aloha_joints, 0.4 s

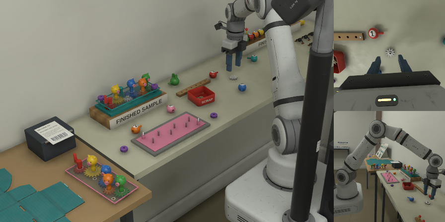R joints 32 32 89 1 60 -38, 554 -284 61, 0 0 -100, 9 -100 0, 50. Torso joints 341. Camera -601 1118 945, 64 -57 -52, -68 -73 -3
[0.557, 0.558, 1.548, 0.023, 1.047, -0.656, 0.45, 0.341]

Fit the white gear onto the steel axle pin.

[0.559, 0.568, 1.549, 0.019, 1.032, -0.657, 0.45, 0.341]
